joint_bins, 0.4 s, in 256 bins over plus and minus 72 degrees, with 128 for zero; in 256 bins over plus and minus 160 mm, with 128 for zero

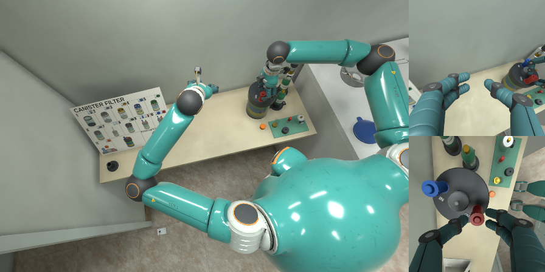R joints 98 45 -75 90 98 -90 -116, 479 -75 232, 0 1 -100, -100 -4 0, 30, tips 0 -24 145, 12 23 146, -12 23 147. L joints 65 68 -26 119 -108 76 -58, 522 179 367, 65 -36 -67, -49 -87 0, 25, tips 0 22 145, 12 -20 146, -12 -20 147. Torso joints 483. Base. Camera 73 285 988, 38 -5 -93, -33 -94 -8

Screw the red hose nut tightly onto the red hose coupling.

128 128 128 128 128 128 128 40 128 133 128 128 124 128 128 123 128 128 128 128 128 128 128 128 51 128 128 128 128 128 128 128 128 128 128 128 128 128
